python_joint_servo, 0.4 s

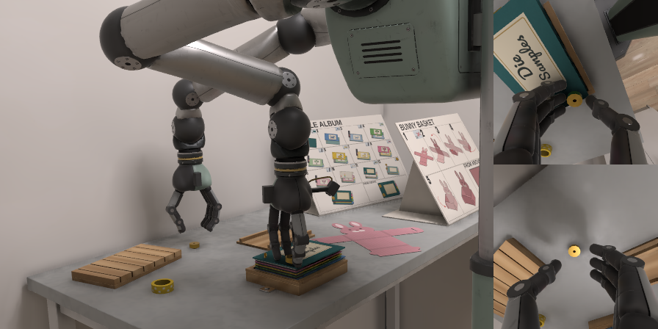R joints 87 -1 -126 53 -59 19 -92, 625 -47 59, -1 0 -100, -46 -89 1, 44, tips 0 -32 145, 23 30 147, 0 30 146, -23 30 146. L joints 81 10 -115 125 -73 -23 168, 279 38 68, 0 1 -100, -81 59 0, 30, tips 0 25 145, 23 -23 147, 0 -23 147, -23 -23 147. Torso joints 816. Base. Camera -289 830 376, 64 -76 -14, -77 -64 -4
right.servo_j([1.525, -0.021, -2.199, 0.918, -1.027, 0.328, -1.614])
right.gripper.move(0.044)
right.move_thumb(0.000, -0.032, 0.145)
right.move_index(0.023, 0.030, 0.147)
right.move_middle(0.000, 0.030, 0.146)
right.move_ring(-0.023, 0.030, 0.146)
left.servo_j([1.411, 0.176, -2.008, 2.179, -1.279, -0.395, 2.925])
left.gripper.move(0.030)
left.move_thumb(0.000, 0.025, 0.145)
left.move_index(0.023, -0.023, 0.147)
left.move_middle(0.000, -0.023, 0.147)
left.move_ring(-0.023, -0.023, 0.147)
torso.move(0.816)
base.move(0.000, 0.000, 0.000)

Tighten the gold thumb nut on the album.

right.move_middle(0.000, 0.030, 0.147)
right.move_ring(-0.023, 0.030, 0.147)
left.servo_j([1.421, 0.178, -2.016, 2.176, -1.265, -0.389, 2.756])
left.gripper.move(0.019)
left.move_thumb(0.000, 0.021, 0.145)
left.move_index(0.023, -0.018, 0.147)
left.move_middle(0.000, -0.017, 0.147)
left.move_ring(-0.023, -0.018, 0.147)
